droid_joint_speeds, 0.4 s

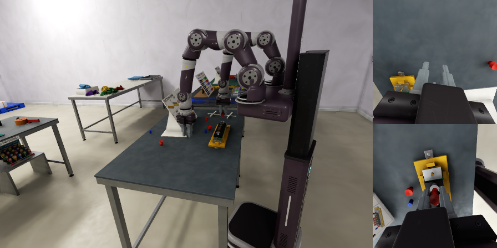R joints -11 24 48 98 -5 10 86, 366 -131 117, 1 -1 -100, -94 -34 0, 22. L joints 15 26 45 96 1 13 79, 376 275 122, 0 0 -100, 100 9 0, 27. Torso joints 866. Base. Camera -249 1032 569, 59 -72 -36, -79 -61 -7

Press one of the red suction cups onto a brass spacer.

[-0.37, 0.04, 0.02, -0.05, -0.01, -0.01, 0.38, 0.78, 0.00, 0.00, 0.00, 0.00, 0.00, 0.00, 0.01, 0.71, 0.000, 0.000, 0.000, 0.000]
